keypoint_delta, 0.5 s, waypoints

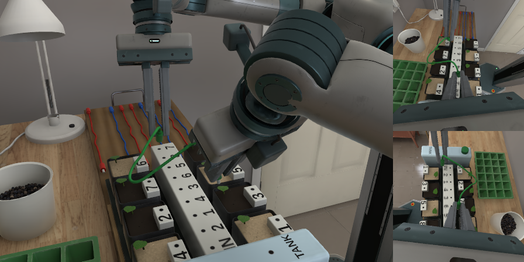R -68 308 604, 5 89 -44, -99 -2 -15, 12. L 31 303 467, -21 79 58, 86 -14 49, 12. Base. Camera 520, 0 46 89, 100 1 0

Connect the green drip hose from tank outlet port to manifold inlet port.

R559521397503460442526460445 L577512406460487503479479515 B500500500
